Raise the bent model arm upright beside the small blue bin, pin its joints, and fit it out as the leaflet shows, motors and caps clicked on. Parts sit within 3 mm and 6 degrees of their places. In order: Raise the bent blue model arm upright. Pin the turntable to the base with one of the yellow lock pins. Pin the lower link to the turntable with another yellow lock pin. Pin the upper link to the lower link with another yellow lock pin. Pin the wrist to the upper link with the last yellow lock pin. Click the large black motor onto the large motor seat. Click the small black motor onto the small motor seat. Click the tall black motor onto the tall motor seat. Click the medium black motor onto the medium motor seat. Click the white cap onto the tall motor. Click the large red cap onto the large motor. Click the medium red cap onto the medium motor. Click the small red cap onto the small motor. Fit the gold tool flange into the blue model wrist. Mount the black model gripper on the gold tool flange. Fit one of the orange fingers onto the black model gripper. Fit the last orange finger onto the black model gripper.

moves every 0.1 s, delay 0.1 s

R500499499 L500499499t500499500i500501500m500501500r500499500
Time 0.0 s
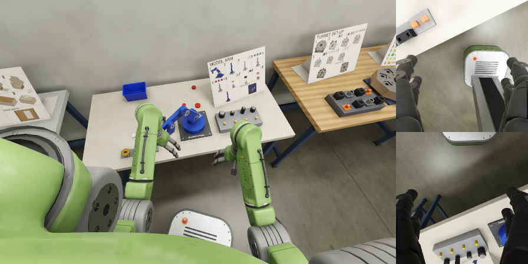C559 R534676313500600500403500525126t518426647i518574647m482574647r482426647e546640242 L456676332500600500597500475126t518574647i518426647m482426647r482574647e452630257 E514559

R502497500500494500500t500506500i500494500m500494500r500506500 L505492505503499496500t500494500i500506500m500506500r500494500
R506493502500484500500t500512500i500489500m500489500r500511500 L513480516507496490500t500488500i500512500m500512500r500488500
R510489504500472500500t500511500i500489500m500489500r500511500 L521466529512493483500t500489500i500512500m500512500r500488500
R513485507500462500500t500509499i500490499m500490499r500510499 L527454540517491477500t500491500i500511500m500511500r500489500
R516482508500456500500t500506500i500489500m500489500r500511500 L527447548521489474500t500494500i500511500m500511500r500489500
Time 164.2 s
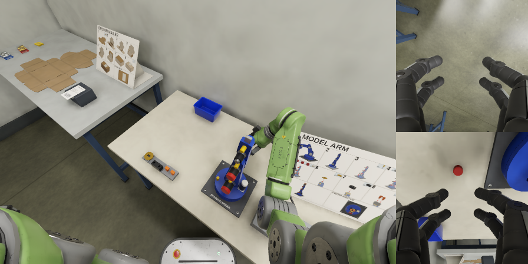C553 R557667358470593522442500419038t518473647i518527646m482527647r482473647e556640278 L346649269500600500501500400058t518537646i518463647m482463647r482537647e417610251 E500552

hold
hold
hold
hold
R500503500 L500503500
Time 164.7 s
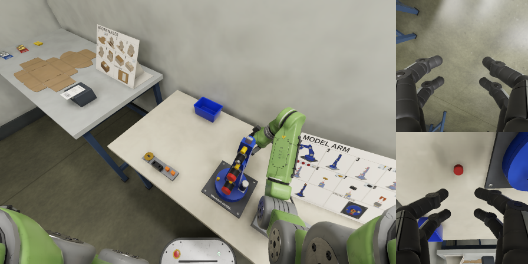C553 R557667358470593522441500419038t518473647i518527646m482527647r482473647e557640277 L346649268500600500501500400058t518537646i518463647m482463647r482537647e417610250 E500552

R500510500e500509500 L500509500e500510500
R500517499e500518500 L501517499e500518500
R501521499e500523500 L501521499e500522500
R501520499e500521501 L501519499e500521500
R501515499e500517501 L500514499e500516500
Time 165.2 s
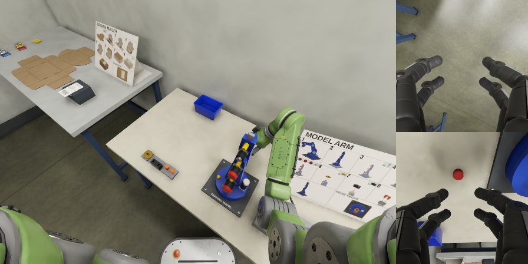C553 R557668358470593522441500419038t518473647i518527646m482527647r482473647e557641277 L346650268501600500501500400058t518537646i518463647m482463647r482537647e417610250 E500552

L500506499
hold
hold
hold
L501500499
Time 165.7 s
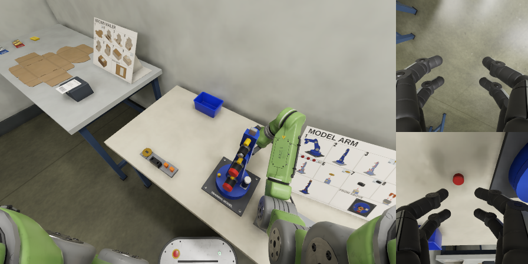C553 R557667358470593522442500419038t518473647i518527646m482527647r482473647e557641277 L346650268500600500501500400058t518537646i518463647m482463647r482537647e417610250 E500552

R500502500
R497510503
R495517506
R494521507
R495521507
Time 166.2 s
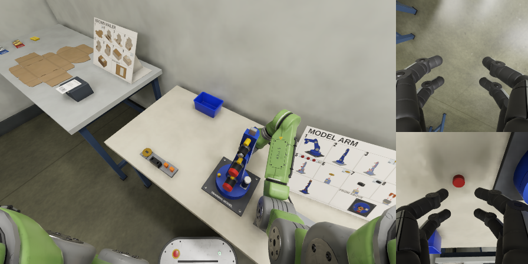C553 R556672360470593521442499419038t518473647i518527646m482527647r482473647e556641277 L346650268500600500501500400058t518537646i518463647m482463647r482537647e417610250 E500552

R495521507
R495520506
R495518505
R496514503
R498507501
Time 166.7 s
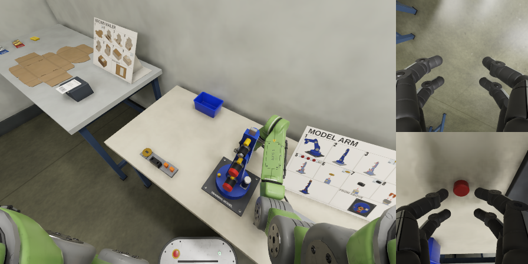C553 R553683363470593521442499419038t518473647i518527646m482527647r482473647e555642277 L346650268500600500501500400058t518537646i518463647m482463647r482537647e417610250 E500552

R500502500
hold
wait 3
R501499499
R501498499
hold
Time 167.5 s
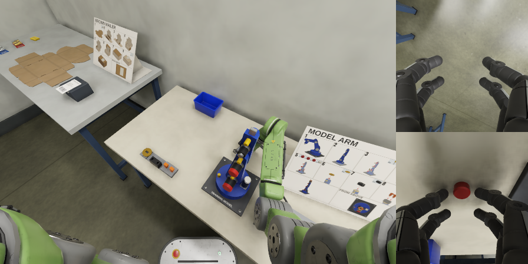C553 R552684364470593522442500419038t518473647i518527646m482527647r482473647e555642276 L346650268500600500501500400058t518537646i518463647m482463647r482537647e417610250 E500552

hold
R500500499
R500501499501500501500t500505500i500496500m500495500r500505500
R499503500
Rt500505500m500495500r500505500
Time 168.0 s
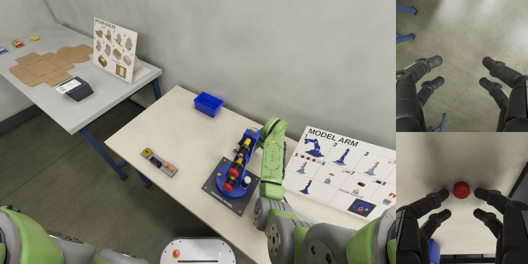C553 R552684363469593522441500419034t518475647i518525646m482525647r482475647e555642276 L346650268500600500501500400058t518537646i518463647m482463647r482537647e417610250 E500552

Rt500505500i500496500m500495500r500505500
Rt500505500m500495500r500505500
Rt500505500i500496500m500495500r500505500
Rt500505500i500496500m500495500r500505500
Rt501500500i500501500m500495500r500505500
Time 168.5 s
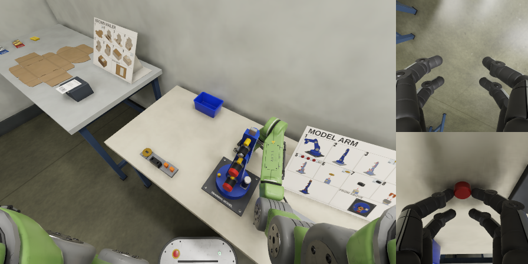C553 R552684364469592522441500419024t518482647i518521646m482517647r482483647e555642276 L346650268500600500501500400058t518537646i518463647m482463647r482537647e417610250 E500552

Rm500495500r500505500
Rm500495500r500505500
Rm500495500r500505500
Rm500495500r500505500
Rm500495500r500505500
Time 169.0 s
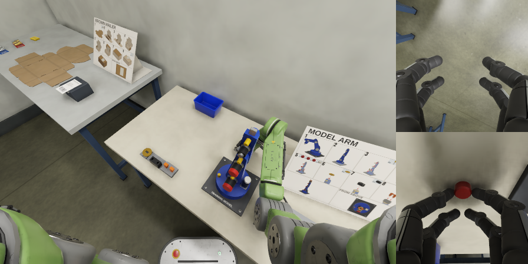C553 R552684364469592522442500419025t519482647i518522646m482510647r482490647e555642276 L346650268500600500501500400058t518537646i518463647m482463647r482537647e417610250 E500552

Rm500495500r500505500
Rt500507498i500491498m500491496r500509496
Rt500520491i500472488m500474484r500526484
Rt500532483i500457475m500461469r500540469
Rt500531482i500457473m500460468r500540468
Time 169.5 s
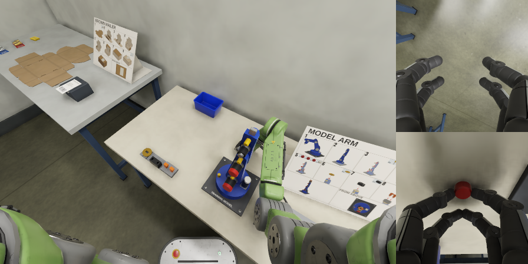C553 R552685364469592522442500419020t519484646i518520646m482505645r482495646e554642276 L346650268500600500501500400058t518537646i518463647m482463647r482537647e417610250 E500552

Rt500524488i500465482m500468478r500532478
Rt500518492i500473488m500476485r500525485
R501498499t500514494i500477491m500480489r500520489
R501491499
R503482498
R508471494
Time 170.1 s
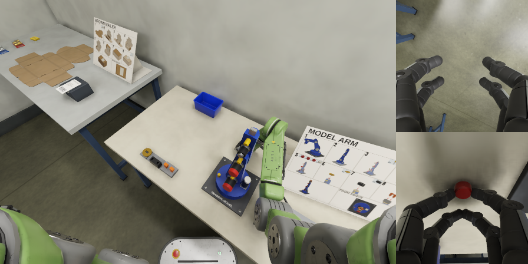C553 R552683364469592522441500419020t519484646i518520646m482505645r482495645e555642276 L346650268500600500501500400058t518537646i518463647m482463647r482537647e417610250 E500552

R513465490t500517493i500475490m500477487r500523487
R514468490t500520491i500470486m500473483r500527483
R511476492t500523489i500466483m500469479r500531479
R506486496t500527486i500462479m500465475r500535475
Rt500529483i500458475m500462470r500538470
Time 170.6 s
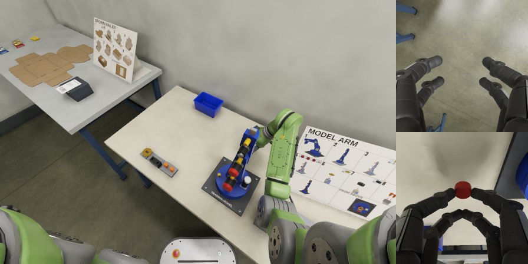C553 R557669360469592523441500419020t519484646i518520646m482505645r482495645e557640277 L346650268500600500501500400058t518537646i518463647m482463647r482537647e417610250 E500552

Rt500524488i500465482m500468478r500532478
Rt499518492i500473488m500476485r500524485
Rt499514494i500477491m500480489r500520489
R501494499e500496501 L501494499e500495500
R501486499e500487501 L501486499e500487500
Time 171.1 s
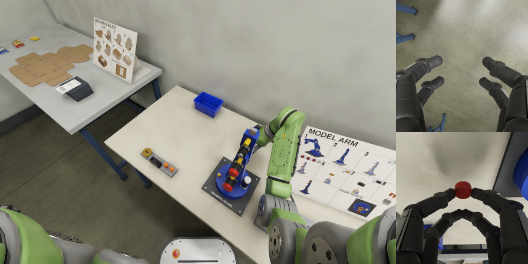C553 R558667360469592522441500419020t518484646i518520646m482505645r482495645e557640278 L346650268500600500501500400058t518537646i518463647m482463647r482537647e417610250 E500552

R501478499e500480501 L500479499e500480500
R500477499e500478501 L500477499e499477500
R500480499e500479501 L501479499e500480500
R500486499e500484500 L501486499e500486500
R501494499
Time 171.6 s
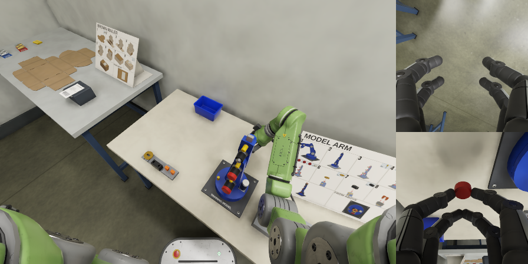C553 R558667360469592522441500419020t518484646i518520646m482505645r482495646e557640278 L346649268500600500501500400058t518537646i518463647m482463647r482537647e417609250 E500552

hold
hold
hold
hold
B498499500
B488495500
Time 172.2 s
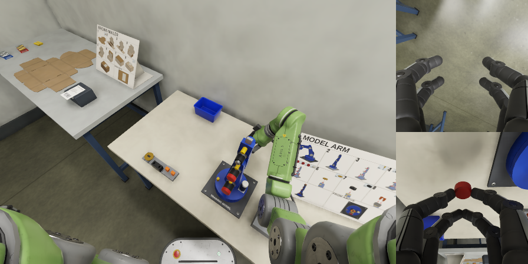C553 R558667360469592522441500419020t518484646i518520646m482505645r482495646e557640278 L346650268500600500501500400058t518537646i518463647m482463647r482537647e417610250 E500552

B473490500
L502497496 B459485500
B451482500
B449480500
B454482500
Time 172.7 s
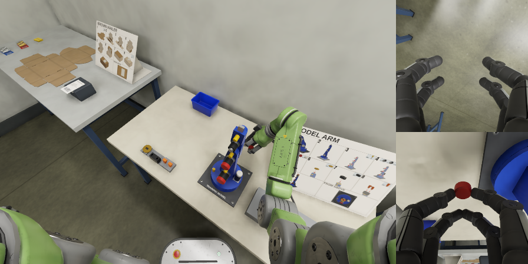C553 R558667358469592522442500419020t518484646i518520646m482505645r482495646e558640276 L347649267500600500501500400058t518537646i518463647m482463647r482537647e418609248 E500552

L500501504 B465487500
B481493500
hold
hold
Rt501515494i499477491
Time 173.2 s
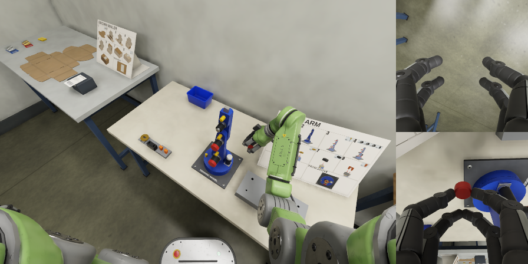C552 R557667361469592523441500419020t518484646i518520646m482505645r482495646e556640280 L346649270500600500501500400058t518537646i518463647m482463647r482537647e416610252 E500552

Ri499477491
Ri499477490
Ri499477490
Ri499477490
Ri499478490
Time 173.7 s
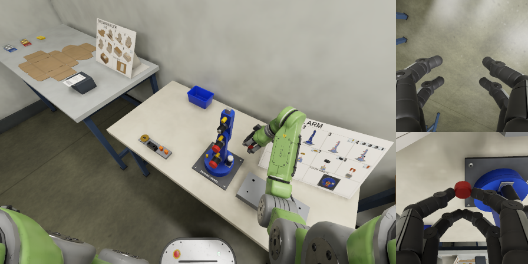C553 R558667360469592522441500419020t519484646i518520646m482505645r482495646e557640278 L346649268500600500501500400058t518537646i518463647m482463647r482537647e417610250 E500552

Ri499478490
Ri499478491
R500498498501499499500
R497492493505495495500
R493486487511491489500
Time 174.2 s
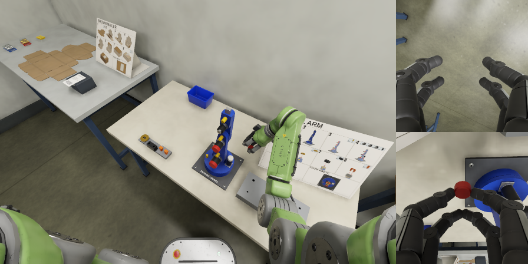C553 R558667359469593522442501419020t519484646i518519646m482505645r482495646e557640278 L346650268500600500501500400058t518537646i518463647m482463647r482537647e417610250 E500552

R488480481516486483500
R485475476520481477500t499519491i499473488m500475485r500525485
R484474472520479474500t499523489i499469485m500471481r500529481
R483476469519480473500t500526487i499465481m500467477r500533477
R482477468517481471500t500529484i499461477m500463472r500537472
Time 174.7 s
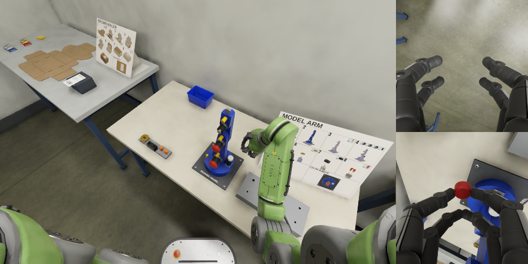C553 R552656350491589544473540413020t518484646i518519646m482505645r482495645e549645261 L346650268500600500501500400058t518537646i518463647m482463647r482537647e417610250 E500552

R480478467516481469500t500531481i499457473m500460468r500540468
R477480467514482468500t500532480i499455471m500459466r500541465e507498446
R475480468511483467500i499455471r500541466
R471478471509484465500t500531481i499455471
R467477475506486462500
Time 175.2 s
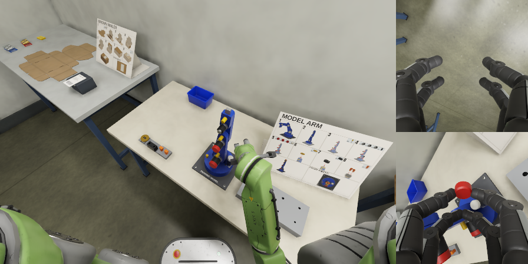C553 R541644334519571568531561427019t519485645i518520645m482505645r482496645e550647234 L346650269501600500501500400058t518537646i518463647m482463647r482537647e417610250 E500552

R460475482503488461500
R455473490500490462500
R453472498497493466500
R456473504496496471500
R464477510496498477500
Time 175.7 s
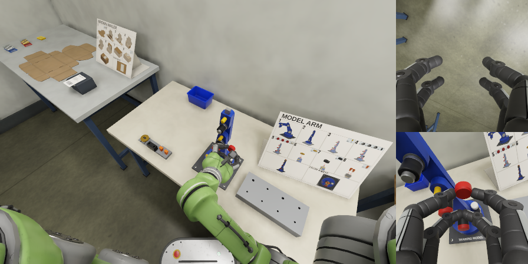C553 R521630326544546577576525441019t519485645i518520645m482505645r482496645e546645243 L346650269500600500501500400058t518537646i518463647m482463647r482537647e417610250 E500552

R475482513496499482500
R491489513497499490500
R503495512t500529484i499457474m500462470r500539470
R506499507500500500500t500523488i499464481m500468478r500532478
Rt500517492i499473488m500476485r500524485
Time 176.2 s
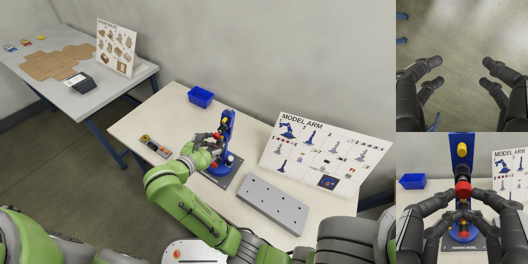C553 R511622333554537575581500442019t519485645i518520645m482505645r482496645e532641252 L347650269500600500501500400058t518537646i518463647m482463647r482537647e418610250 E500552

Rt500514495i499477491m500480489r500520489
Rt500514494i499478491
Ri499478491
R502500501
R504500503
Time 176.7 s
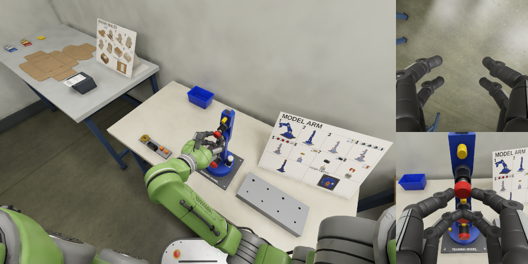C553 R511622333554537575581500441020t519484646i518519646m482505645r482495646e532641252 L347650269501600500501500400058t518537646i518463647m482463647r482537647e418610250 E500552

R504500504
R504499503
R504499503
R504500504
R504500504
